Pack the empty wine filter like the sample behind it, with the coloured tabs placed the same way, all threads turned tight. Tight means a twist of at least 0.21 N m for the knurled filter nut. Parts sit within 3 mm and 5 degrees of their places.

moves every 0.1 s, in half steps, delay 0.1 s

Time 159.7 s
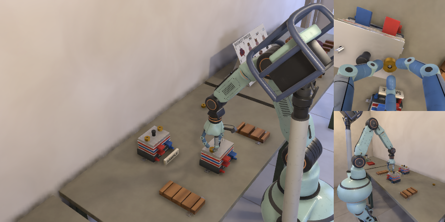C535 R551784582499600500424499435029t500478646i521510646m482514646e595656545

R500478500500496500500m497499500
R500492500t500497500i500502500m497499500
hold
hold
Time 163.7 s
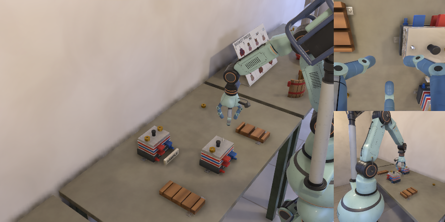C535 R575771620501600500407501463056t500464646i531518646m469518646e637654591

B500470500
B500472500
B500474500
B500477500
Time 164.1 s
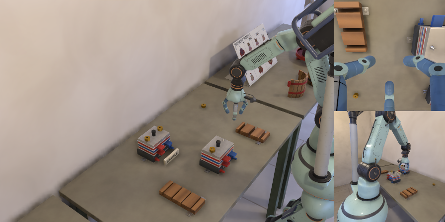C535 R583771629501600500407501463056t500464646i531518646m469518646e645654601

B500481500
B500484500
B500487500
B500490500
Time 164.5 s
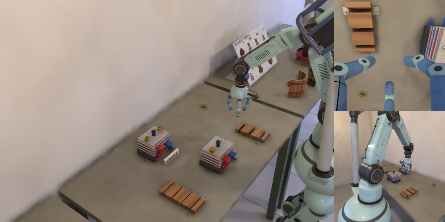C535 R587771635501600500407501463056t500464646i531518646m469518646e649654605

B500494500
hold
hold
R490496515500494500500
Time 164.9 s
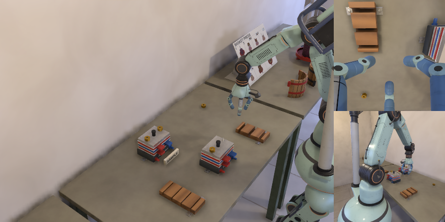C535 R588771636501600500407501463056t500464646i531518646m469518646e651654608

R482494539500488500500
R469506569499484499500
R456520590499480496500
R447534604499476496500
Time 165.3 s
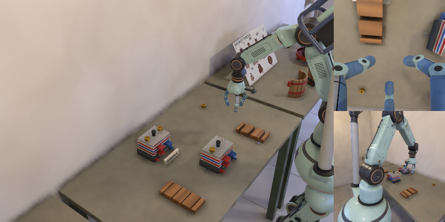C535 R583771647502600499411501454056t500464646i531518646m469518646e647657612

R444542609499474496500
R447550612497474497500
R447552609500474500500
R447554609500474503500
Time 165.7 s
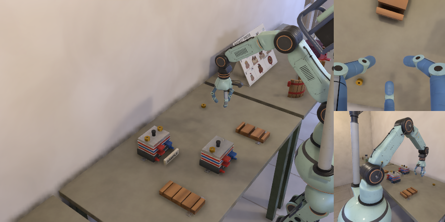C535 R570782673505600497423502436056t500464646i531518646m469518646e628676631

R447556609501472504500
R449558608503470506500
R449558605506470509500
R450556598508470509500
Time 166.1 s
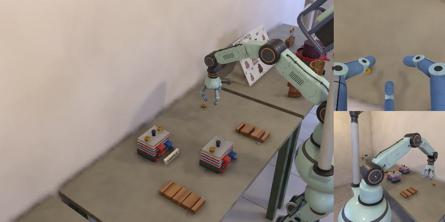C535 R559795697502600498439500421056t500464646i531518646m469518646e619700645

R455552588510470510500
R468540565508476509500
R481526541506484506500
R488512520504492504500
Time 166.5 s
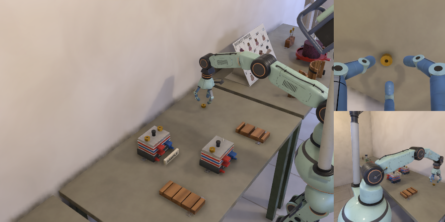C535 R552803711498600502453501412056t500464646i531518646m469518646e616717651

hold
hold
hold
R499518499t500504500i497498500m504498500
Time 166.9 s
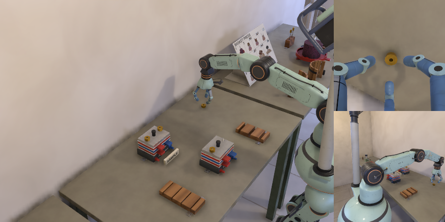C535 R551804712496600503455501411056t500464646i531518646m469518646e616721653

R499536496
R500542497t500504500i497498500
R499536499t500504500i497498500m503498500
R500524500t500504500i497498500m503498500
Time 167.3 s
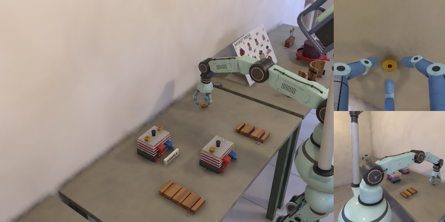C535 R551811712496600503455501411048t500469646i528516646m472516646e615724653

R500514500t500504500i497498500m503498500
Rt500504501i497498501m503498501
Rt500504501i497498501m503498501
R500500500t500504500i496498500m504498500
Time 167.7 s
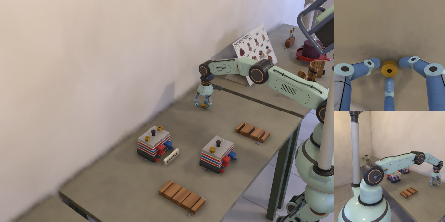C535 R551814712496600503455501411039t500474647i525514647m476514647e615726653

Rt500506500i495497500m505497500
Rt500506500i495497500m505497500
Rt500505500i495497500m505497500
Rt500506500i495497500m505497500
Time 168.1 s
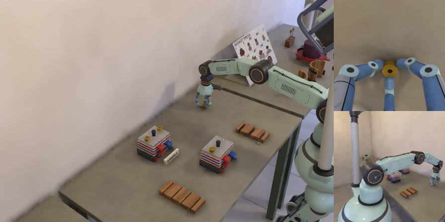C535 R551814712496600503455501411027t500480647i519511647m481511647e615726653

Rt500501499i498499499m502499499
Rt500506497i492496496m508496496
Rt500511494i486492492m514492492
R500496500t500514494i483490491m517490491
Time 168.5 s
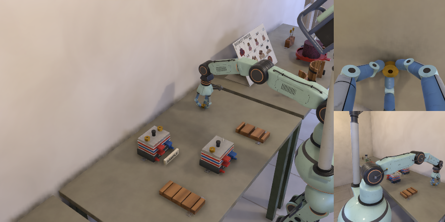C535 R551814712496600503455501411023t500482647i518510647m482510647e615726653

R500480497500498500500t500513494
R500462489499494499500
R505450456497480494500
R510444421496466493500
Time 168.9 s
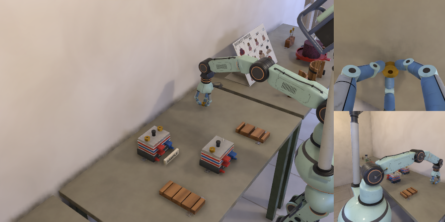C535 R552809709497600503458501409022t500483646i517509646m483510646e615722652

R513446396494456491500
R513452381494450491500
R513456376494448491500
R515458374494448494500
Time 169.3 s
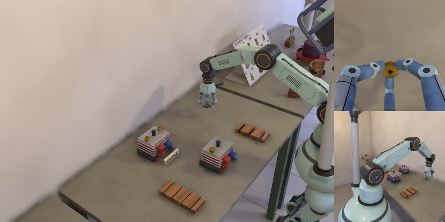C535 R555796683503600499496499400022t500483646i517509646m483510646e617695638

R516460373496448496500
R518462374496448496500
R516462373496444499500
R515464372497442500500i484492492
